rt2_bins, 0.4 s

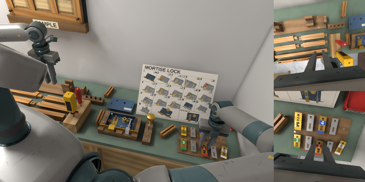R 604 -416 33, 0 0 -100, 28 -96 0, 28. L 426 384 232, -1 0 -100, 28 -96 0, 24. Base. Camera -41 -332 805, 69 34 -64, 47 -88 5

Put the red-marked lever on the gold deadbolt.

0 123 154 172 128 128 128 209 128 128 128 128 128 128 206 128 128 128
